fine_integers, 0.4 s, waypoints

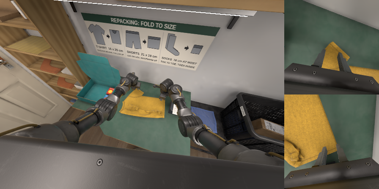R 613 -121 53, 14 0 -99, 97 -20 14, 31. L 697 127 54, 33 -4 -94, -11 -99 0, 40. Base. Head 6 54. Camera 123 7 767, 58 6 -81, 10 -99 0
61257,-12068,5272,23625,19265,1639,3066,69714,12749,5438,30703,-1616,5304,3983,0,0,0,1006,9509

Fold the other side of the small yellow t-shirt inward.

61569,-12528,1623,23317,21006,-52,3066,70564,12999,1743,30899,-1650,4271,3983,-3,0,-1,1025,9498
